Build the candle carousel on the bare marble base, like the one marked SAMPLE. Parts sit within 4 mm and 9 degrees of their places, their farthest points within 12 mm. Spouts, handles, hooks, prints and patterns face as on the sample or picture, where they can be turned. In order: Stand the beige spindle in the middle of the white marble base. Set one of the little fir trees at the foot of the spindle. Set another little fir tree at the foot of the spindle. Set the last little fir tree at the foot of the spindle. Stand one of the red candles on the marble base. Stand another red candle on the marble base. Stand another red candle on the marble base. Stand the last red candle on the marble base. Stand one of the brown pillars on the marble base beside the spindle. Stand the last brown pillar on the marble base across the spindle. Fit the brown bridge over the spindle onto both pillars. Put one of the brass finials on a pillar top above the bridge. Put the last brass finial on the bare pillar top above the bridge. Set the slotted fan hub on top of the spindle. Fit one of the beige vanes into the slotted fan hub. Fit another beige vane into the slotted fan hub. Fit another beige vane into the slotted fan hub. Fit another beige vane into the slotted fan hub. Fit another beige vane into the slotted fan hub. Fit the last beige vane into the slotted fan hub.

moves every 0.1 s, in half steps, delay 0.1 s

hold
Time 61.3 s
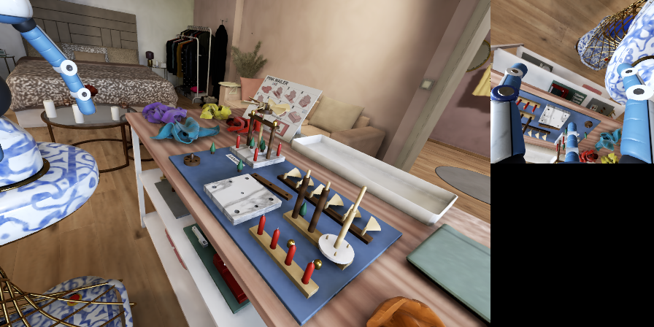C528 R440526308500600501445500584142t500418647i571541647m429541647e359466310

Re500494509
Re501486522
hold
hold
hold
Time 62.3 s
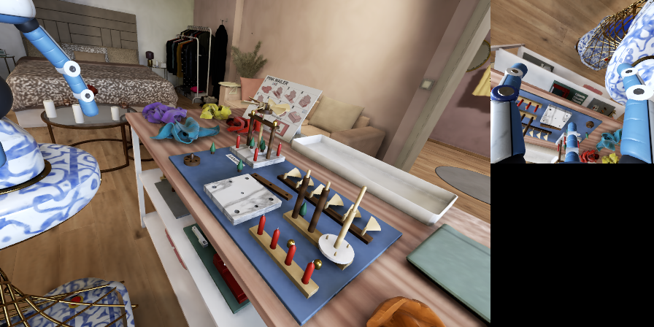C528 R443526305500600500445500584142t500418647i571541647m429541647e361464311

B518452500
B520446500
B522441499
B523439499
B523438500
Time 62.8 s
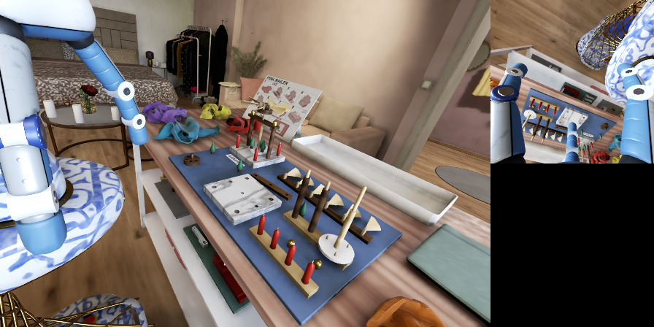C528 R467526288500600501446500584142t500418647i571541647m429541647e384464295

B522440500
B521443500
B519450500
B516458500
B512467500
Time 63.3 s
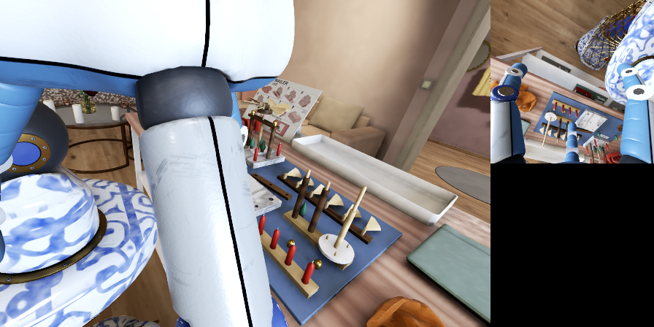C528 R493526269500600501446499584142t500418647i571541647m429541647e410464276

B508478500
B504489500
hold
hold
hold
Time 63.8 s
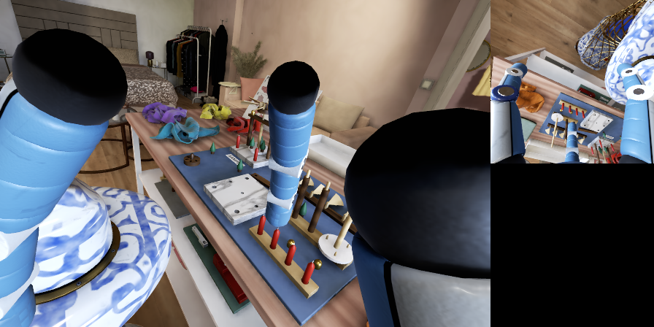C528 R500526264500600501446500584142t500418647i571541647m429541647e419464269

hold
R500494500t500504500i497498500m503498500
R500488500t500509500i492495500m508495500
Rt500512500i490494500m510494500
Rt500510500i491495500m509495500
Rt500508500i491495500m509495500
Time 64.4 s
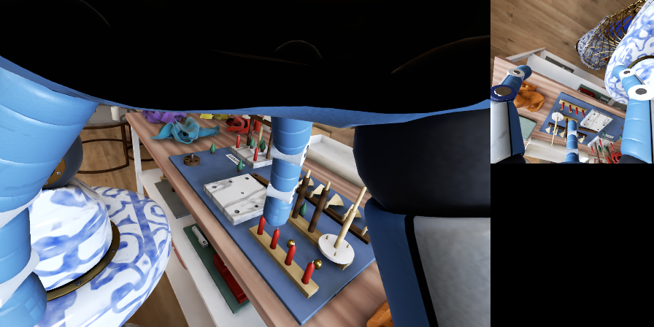C528 R500524264500600501446500584131t500427647i563536647m437536647e419464269

Rt500506500i491495500m509495500
Rt500505500i491495500m509495500
Rt500506500i491495500m509495500
R502496501t500507500i491495500m509495500
R507486505496504498500t500507500i490495500m510495500
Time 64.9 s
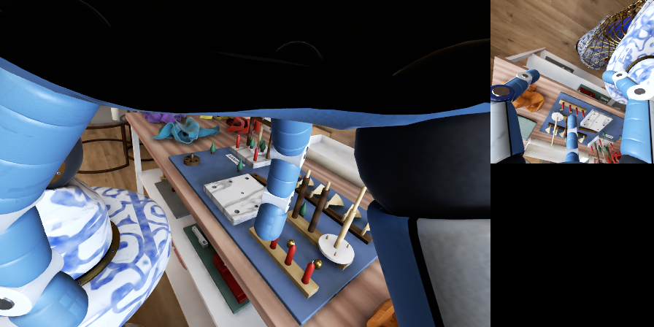C528 R500525264500600501446500584104t500437647i551529647m449529647e419464269

R519468512493508495500t500508500i490495500m510495500e509482530
R531448524489512491500t500508500i490494500m510494500e516470553
R546434540485514489500t500508500i490494500m510494500e526462570
R561428555481516488500t500508500i490494500m510494500e540460583
R578432576482516486500t500509500i489493500m511493500e555462594
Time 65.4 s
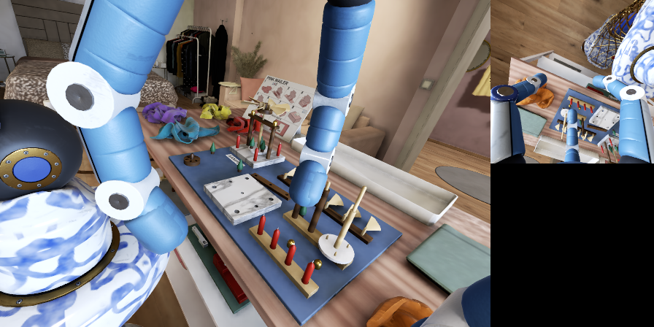C528 R506514268506600492453509588075t500449647i537521647m463521647e423458279

R592444599486516487500t500512500i489493500m511493500e571466603
R604464617490514489500t500512500i489493500m511493500e590474604
R614492628492512492500t500513499i494497499m506497499e603488599
R617524636499508497500t500513499i494497499m506497499
R615554637506506501500t500513500e621516572
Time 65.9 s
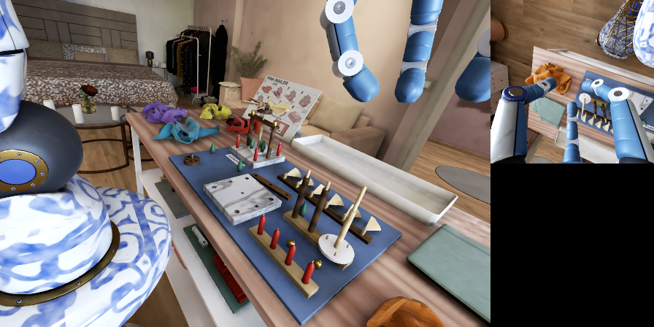C528 R532502294513597478467525591041t500465647i522512647m478512647e443451306

R605574631514508504500t500503499i494497498m506496498e619526556
R590586613519508506500t500511495i481489491m519489491e612534538
R576588601522508510500t500503500i500500501m500500501e603540525
R560582587522508510500t500509498i494496497m506497497e588540514
R545570567521508507500t500514495i489493493m511494493e567536505
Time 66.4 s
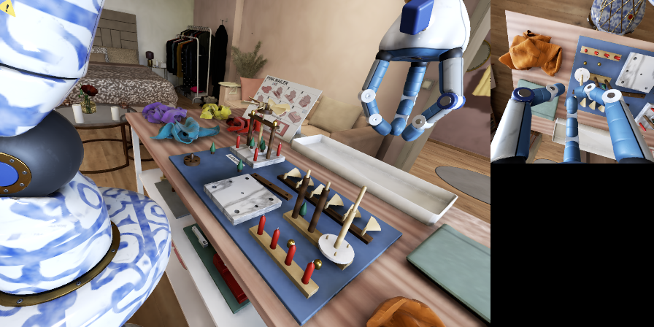C528 R558521326505599488473513595011t500480644i509505642m491505642e474458320

R529552548517506505500t500497501i505503502m495503502e546526498
R518530530512504503500t500494503i509505504m491505504e529516498
R508512512
Ri506504503m494504503
R498500499502500501500
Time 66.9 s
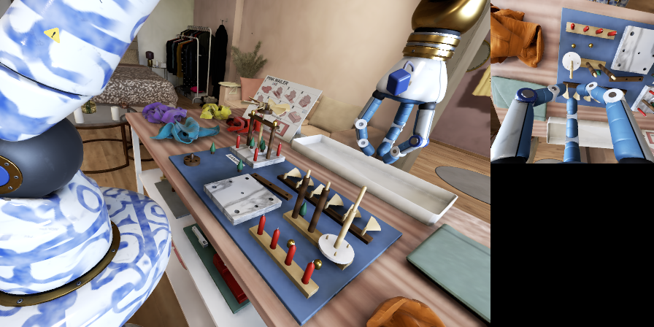C528 R566533338500600499477501597022t500480646i516509645m484509645e486465321

hold
hold
R500506500
R500518500
R502536501
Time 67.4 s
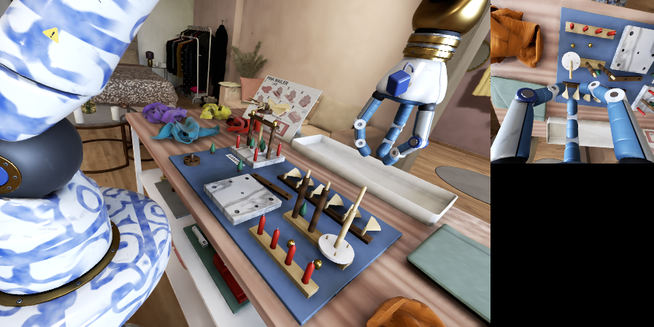C528 R565533338500600500477500597026t500479646i518510647m482511647e486465320

R501552503
R499550502
R500536500
R500518500
R500506500
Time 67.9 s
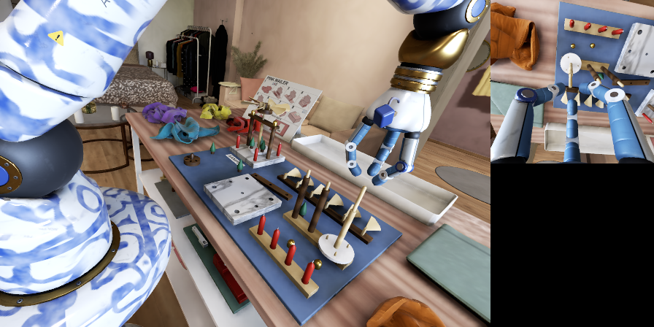C528 R566544338500600500477500597026t500479646i518511647m482511647e488466321

R500500500
hold
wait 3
R503516499
R504534500501500498500
R504560500
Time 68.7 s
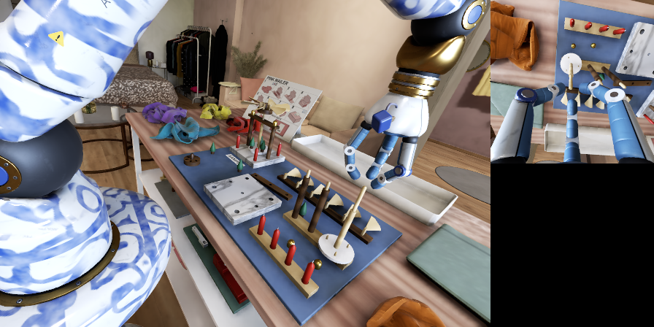C528 R566546338500600500477500597026t500479646i518511647m482511647e488466321

R503578499
R501582498
R500570500
R500544500
R500524500
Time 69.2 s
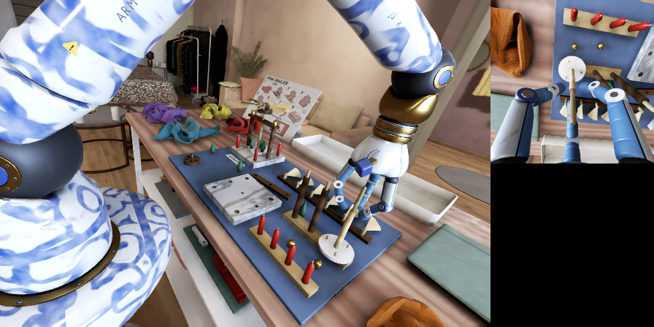C528 R567565337500600500477500597026t500479646i518511647m482511647e493470322

hold
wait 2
R500500500
Rt500502500i497498500m503498500
Rt500505500i495497500m505497500
hold
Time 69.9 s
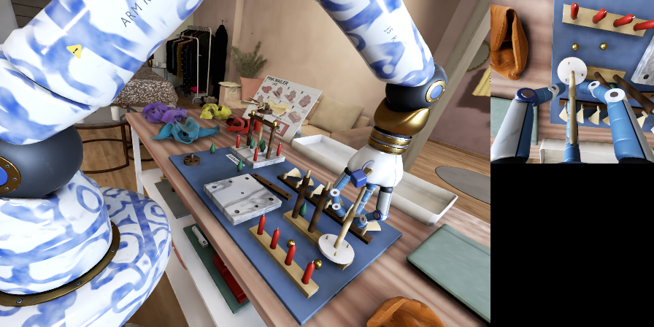C528 R567568337501600500477500597025t500479646i518510647m482510647e494471322

Rt500505500i495497499m505497499
Rt500505500i495497499m505497499
Ri495497500m505497500
Rt500505500
Rt500502499i498499499m502499499
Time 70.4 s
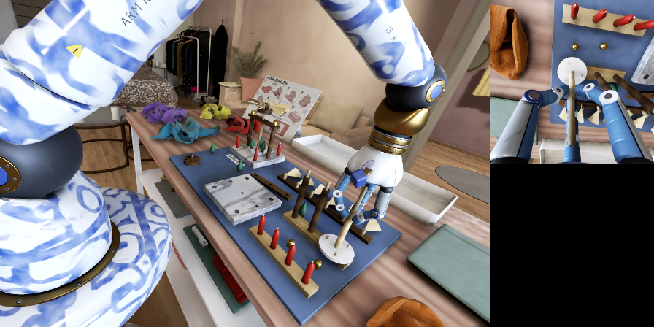C528 R567568337501600500477500597010t500487647i511506647m489506647e494471322

Rt500506496i492495494m508495494
Rt500511494i486492490m514492490
Rt500512493i484491489m516491489
Ri485492491m515492491
Rt500511494i486492491
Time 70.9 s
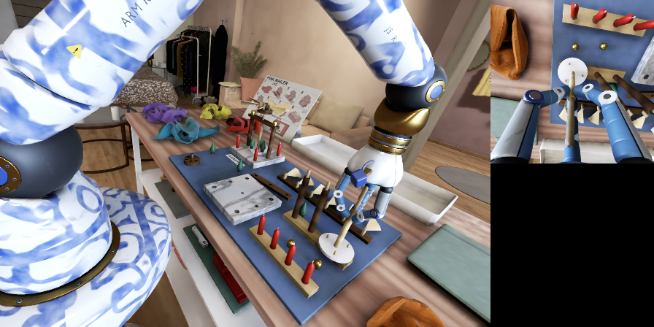C528 R567568337501600500477500597007t500488646i509505646m490505646e494471322

hold
hold
R500494500
R498484499
R493464497500504500500
R481444494500510500500
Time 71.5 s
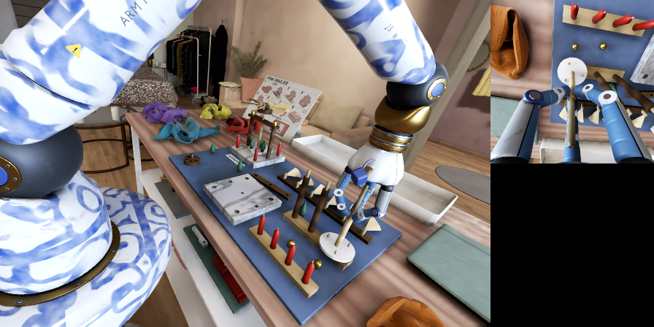C528 R566566337501600500477500597006t500488645i509506646m491506646e494470322

R452436486500518500500
R423436477498524499500
R403446477497528501500
R395458485499530502500
R392468499499532502500
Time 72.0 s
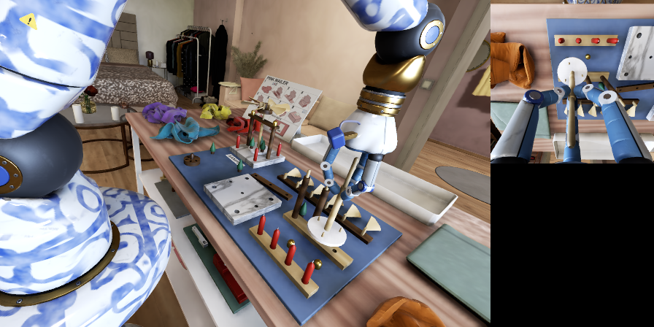C528 R551551334502600500494500600006t500488645i509506646m491506646e476459319

R390474511498534504500
R392482532498534504500
R401490551499534502500
R416496573499534502500
R431504588498534504500
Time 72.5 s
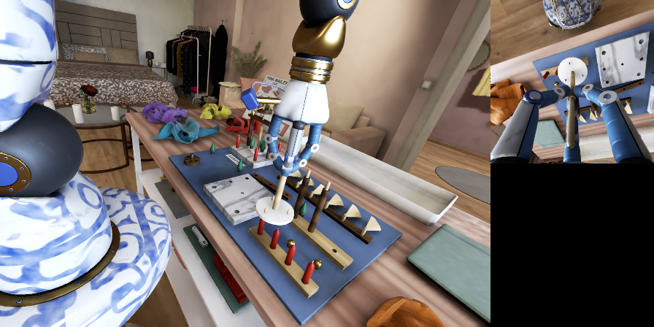C528 R524546340501600500524500597006t500488645i509506646m491506646e453452314

R452514601498534504500
R468520608499534502500
R484528613500532500500
R495538607502530501500
R502548590502526501500
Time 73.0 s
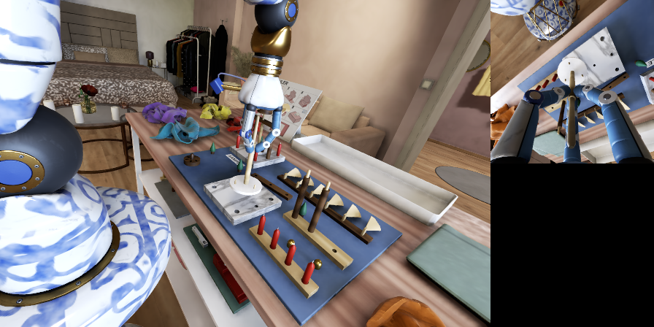C528 R512549366500600498553502585006t500488645i509506645m491506646e455453320

R505552570502520501500
R504544541502514501500
R503532519503508499500
R502516505
R500506500500502500500
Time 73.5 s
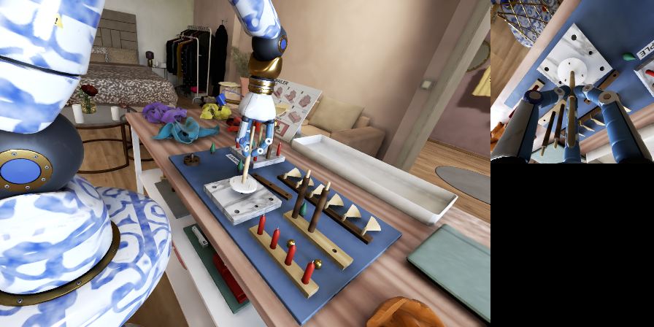C528 R513561382499600498566502575006t500488645i509506645m491506646e466457331

hold
hold
hold
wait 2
R503502503
R504504506
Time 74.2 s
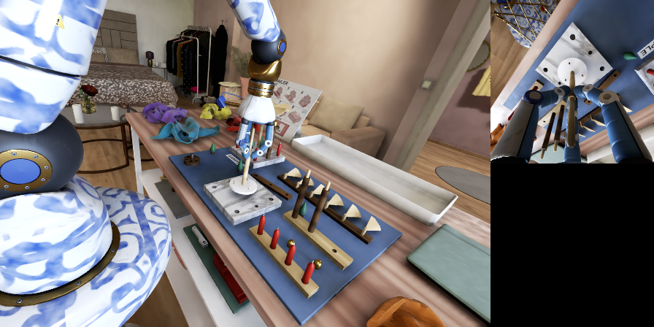C528 R513561382499600498567502574006t500488645i509506645m491506646e466458331

R502506505
R501506503
R500506500
R500508500
R500510500
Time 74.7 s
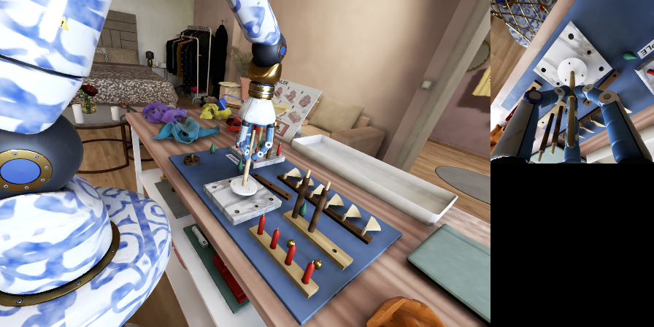C528 R514563382499600498567502574006t500488645i509506645m491506646e467458332

R500510500
R499508497503500499500
R499508497
R497508497
R498508499501498498500
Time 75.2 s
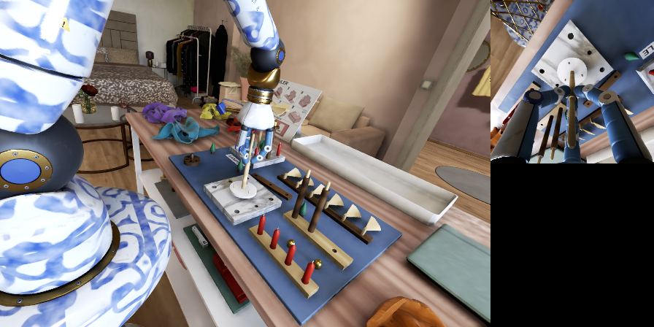C528 R514566382500600500567501574006t500488645i509506646m491506646e468459333

hold
hold
hold
R501502498
hold
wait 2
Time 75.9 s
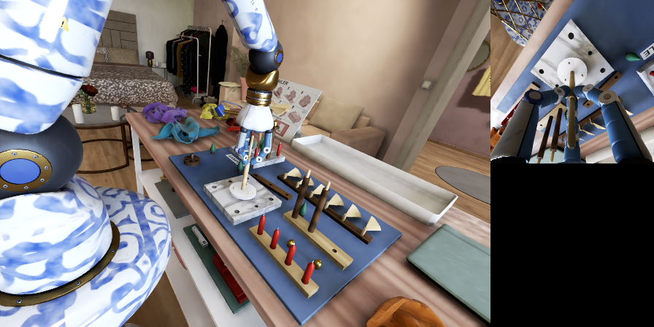C528 R514566382500600500566500575007t500488646i510506646m490506646e467458332

Rt500505498i493495496m508496496
R500500500t500500501i499500500m501500500
Rt500499500i501500500m499500500
Rt500499500i501501500m499501500
Rt500498499i502501500m498501500
Rt500497499i502501499m498501499
Rt500493500i506504500m494504500
hold
Ri505503501m495503501
hold
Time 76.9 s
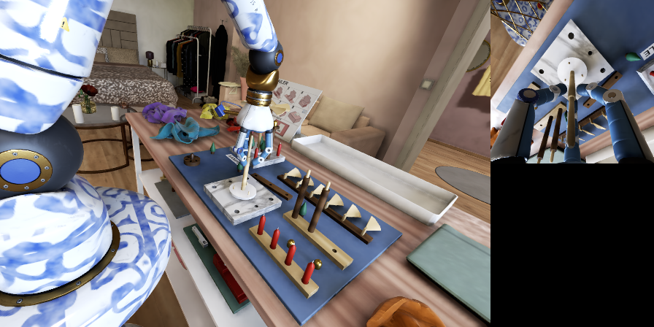C528 R514566382500600500566500575021t500481646i515509646m485509646e468458333

R500496500t500497501i504502501m496502501
R500486500t500496500i504502500m496502500
R500472500i504502500m496502500
R500446500503502497500t500498500
R497420501507502494500
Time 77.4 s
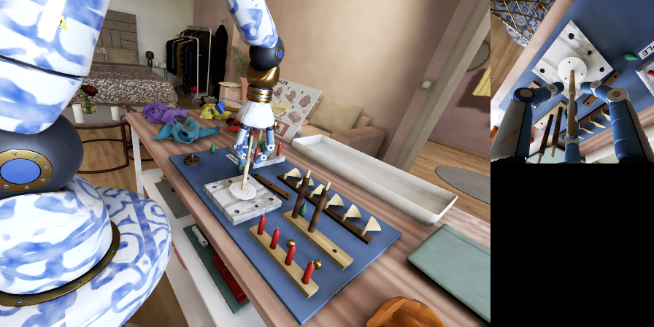C528 R514564382500600500566500575032t500476646i520512646m480512646e466458332

R493400506508502492500
R490398518508504491500
R483434545511504490500
R474480569512504488500
R474534576512504488500
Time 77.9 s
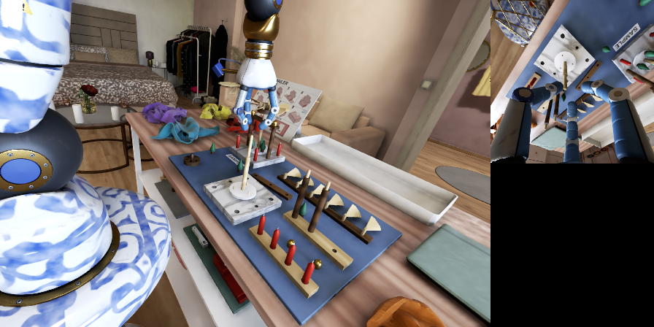C528 R511541387508599508568489573034t500475647i522513646m478513646e456453324

R478572571514502489500
R483592565516502487500
R486596562516504487500
R493598560515504487500
R500598559514502489500
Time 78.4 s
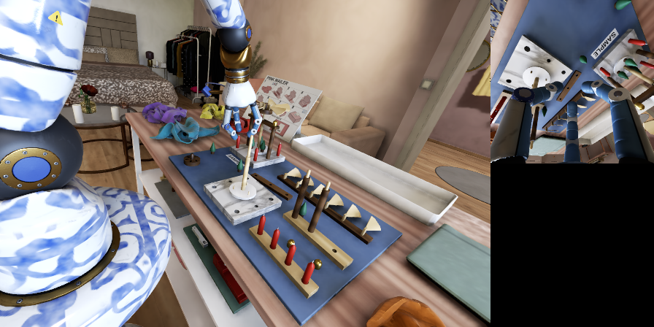C528 R507558406520596519568473568034t500475647i522513646m478513646e460456334

R508588556513502490500
R515574550510502491500
R517552536508502492500
R516532522
R509514508503500499500
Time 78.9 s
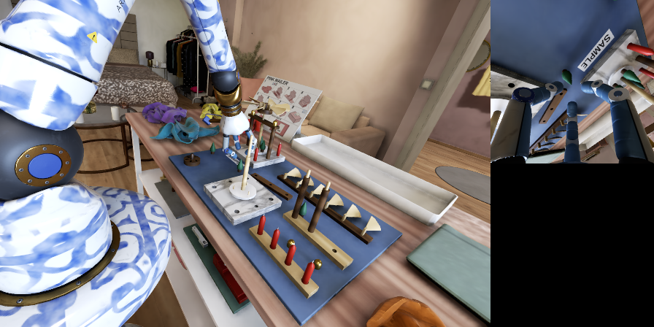C528 R509579420528592526567461564034t500475647i522513646m478513646e464465351

R506504502503500499500
hold
hold
R500500500
hold
hold
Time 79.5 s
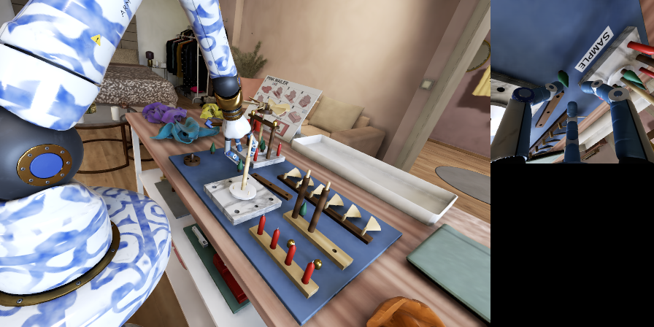C528 R511581421529592528566460563034t500475647i522513646m478513646e465467353

hold
R501512498
R502530496
R501550498499500502500
R500558500
R501546498
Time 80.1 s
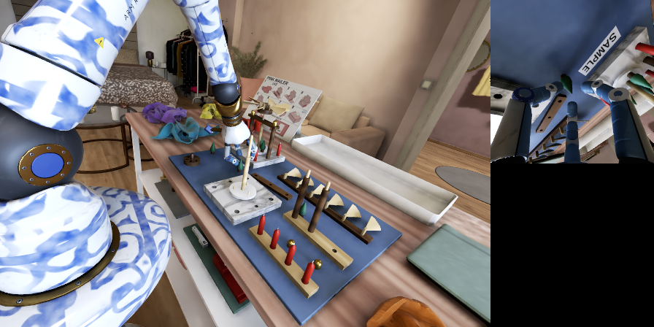C528 R511587421529592528566460563034t500475647i522513646m478513646e466469356

R501524498
R501508498
R500502500
hold
Rt500499500
Rt500502500i498499500m502499500
Rt500504500i496498500m504498500
hold
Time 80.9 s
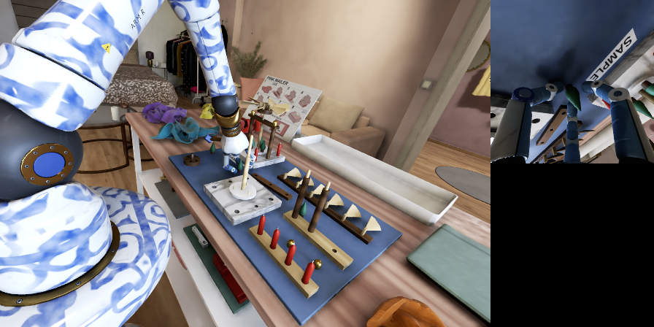C528 R511593421528592527567461563032t500476646i521512646m479512646e466472360

Rt500504500i496498500m504498500
Rt500504500i496498500m504497500
Rt500504500i496498500m504497500
Rt500504500i496497500m504497500
Rt500500501i496497500m501500500
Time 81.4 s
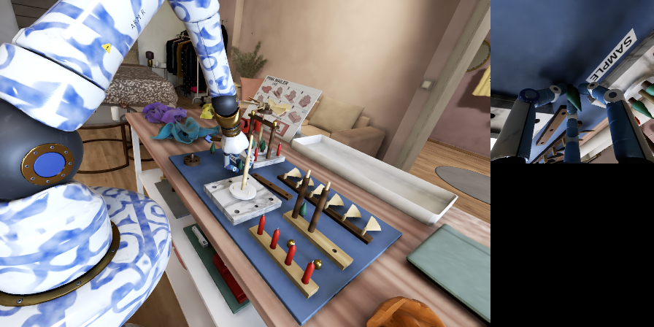C528 R511593421528592527567461563020t500482647i516510647m484509647e466472360

Rt500502499i496498498m504498498
Rt500506497i493496496m508495496
Rt500508496i491495495m510494495
Rt500506497i494496496m508496496
hold
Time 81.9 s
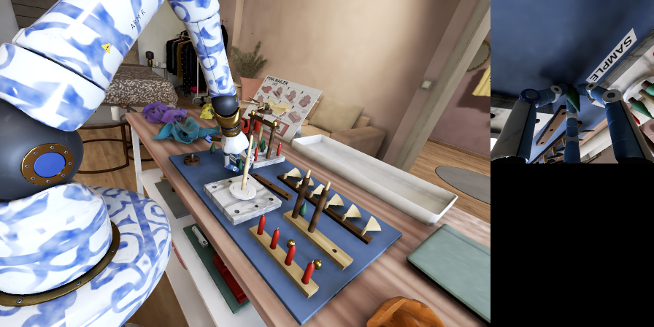C528 R511593421528592527567461563017t500483646i514508646m485508646e466472360

Ri493496496
hold
Rt500506497
Rm508496496
Rm508495496
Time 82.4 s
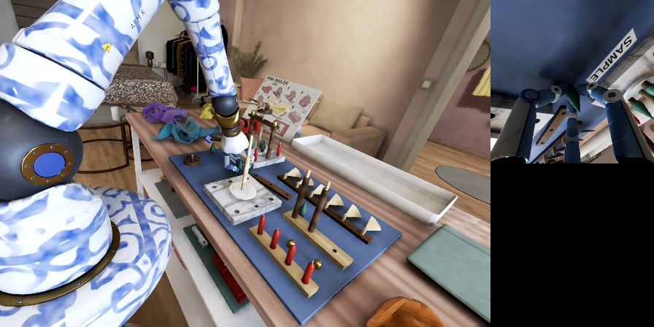C528 R511593421528592527567461563017t500483646i515508646m485508646e466472360

Ri492496496
Rt500507497
Ri492495496m509495495
hold
hold
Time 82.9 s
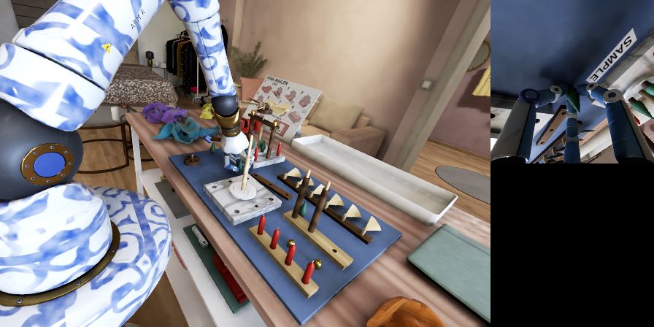C528 R511593421528592527567461563017t500483646i514508646m486508646e466472360

R500494500i491495496
R497484497500502500500t500508497
R484470478499510502500
R466458457498520504500m510495495
R459450439496530505500
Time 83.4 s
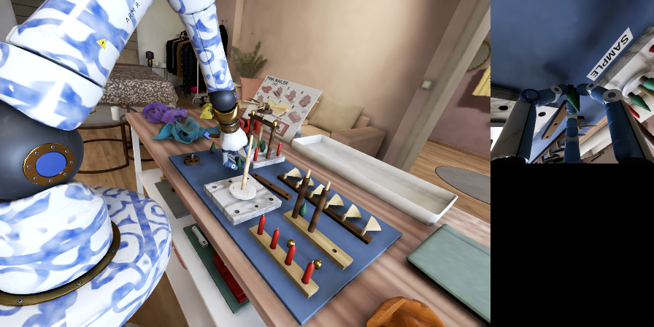C528 R509589418529592526570461560017t500484646i514508646m486508646e464470358

R460454426496536505500
R465460419496540505500
R471464416496540505500
R482472411495540502500
R495480411495540502500
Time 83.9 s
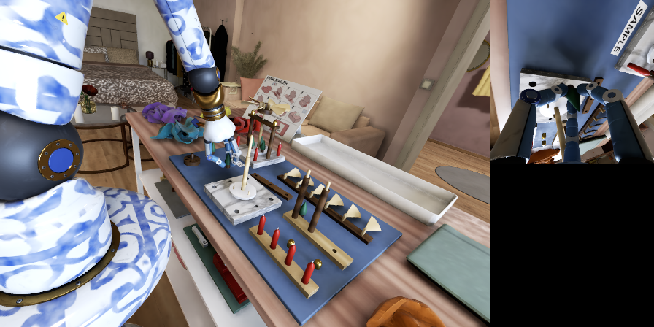C528 R499578397531594514587466534017t500484646i515508646m486508646e451459345

R516498422496538500500
R535514439496532500500
R537520466497522501500
R528516486498514499500
R516508498
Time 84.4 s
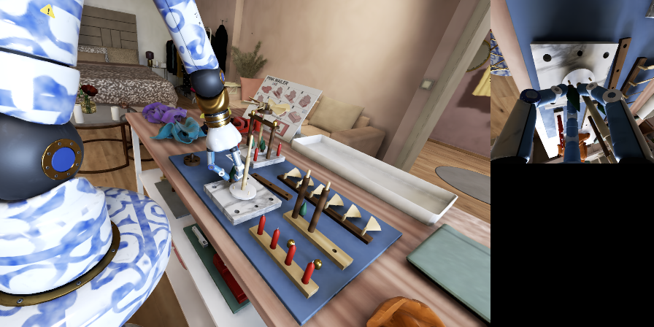C528 R505579381533594503594467510017t500484646i515508646m486508646e450457340

R506504501
hold
hold
hold
Rt500508496m509494496
hold
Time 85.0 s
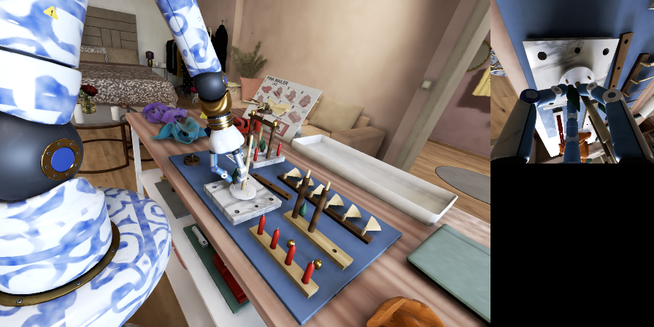C528 R506580381533594502594466509017t500484646i515508646m486508646e451458342

hold
R498500499501500503500
R497502501504500506500
R498506499504500506500
R500510500502500505500
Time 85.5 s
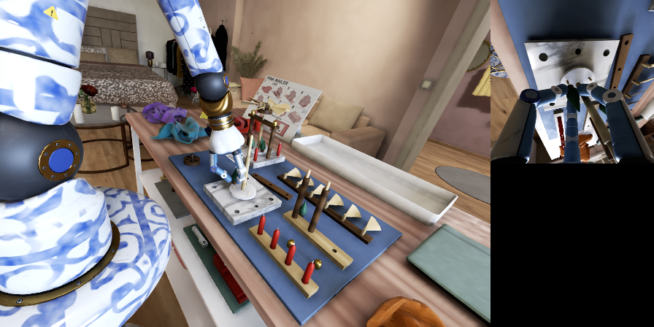C528 R506581381531595503595469508017t500484646i514509646m485508646e451458342

R500514500
R500514500
R498512499
R498510499
R500510500
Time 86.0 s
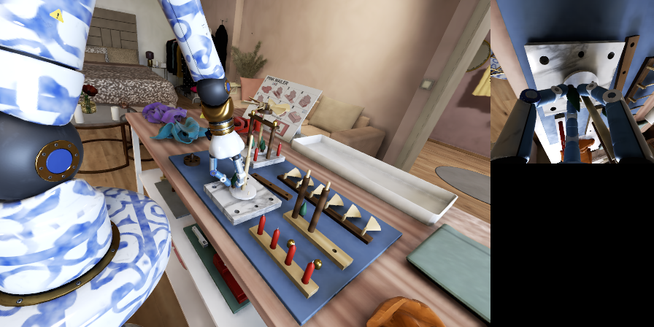C528 R506584381530595504595470508017t500484646i514509646m485508646e453459343

R500510500
hold
hold
hold
hold
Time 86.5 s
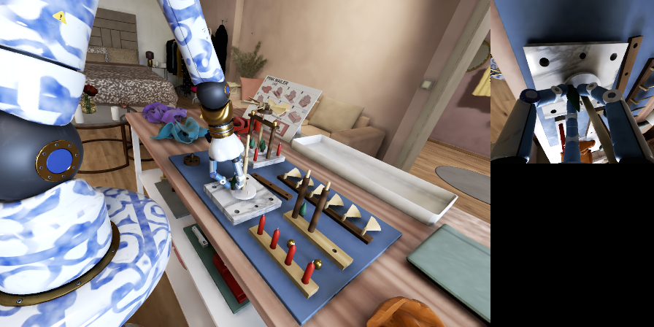C528 R506585381530595504595470508017t500484646i514509646m485508646e454460345

hold
Rt500504498i495497498m505497498
Rt500499500i499500500m501500500
Ri501500500m499500500
Rt500499500i502501500m499501500
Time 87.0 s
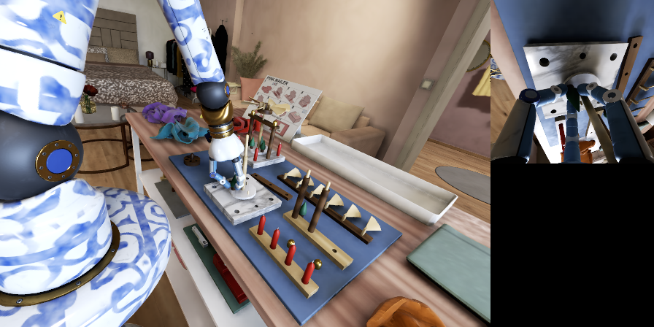C528 R506585381530595504595470508019t500483646i515509646m485508647e454460345

Rt500498500m498501500
Rt500497500i502502500m498501500
R500498500t500494500i505503500m495503500
hold
Rt500496500
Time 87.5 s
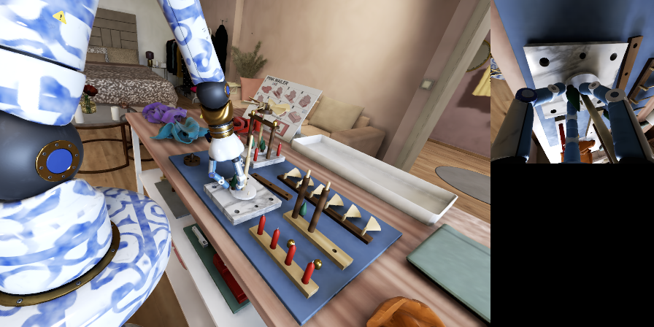C528 R506585381530595504595470508028t500478646i519511646m481510647e454460345

hold
R500498500m499501500
R500486500
R498468499
R494438498497502503500
R490412498494504508500
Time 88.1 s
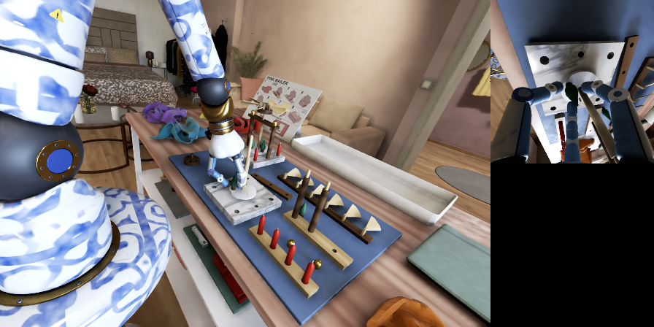C528 R505582381530595504595470508033t500475646i521513646m478512647e453458342

R492396499492506514500
R497388497491508516500
R508386497489508515500
R523390497488508517500
R551410498488508519500
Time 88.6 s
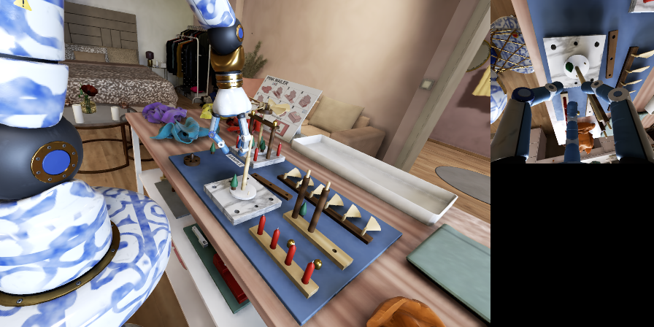C528 R504555380519598497598481504034t500475646i521513646m478512647e449453327

R580434498488508519500
R601474498488508519500
R612510499488508517500
R611538496487508516500
R606554492487508516500
